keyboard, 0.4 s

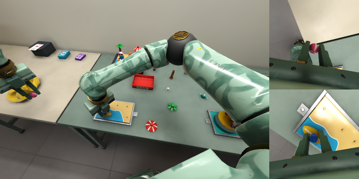R -147 461 246, -6 100 5, 71 1 70, 26. L -435 360 276, 1 100 -1, 62 0 79, 23. Base. Head -20 50. Camera 496, 0 77 64, 100 0 0

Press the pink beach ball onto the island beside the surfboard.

R> r1 k3 l2 L> x22
